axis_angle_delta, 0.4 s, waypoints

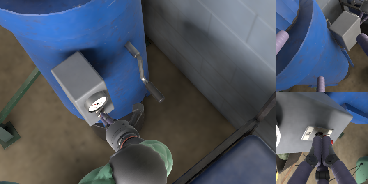R 405 -232 1068, 61 61 -50, 43 -79 -43, 2. L 466 74 1479, 24 -83 -50, -96 -28 0, 102. Camera 58 -455 2130, 38 11 -92, 12 -99 -7

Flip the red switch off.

right position: -1.1 -3.3 -0.5; rotation: 0.07 -0.98 0.20 4.2; gripper: 4.4
left position: 0.0 0.0 0.0; rotation: -0.27 -0.55 -0.79 0.1
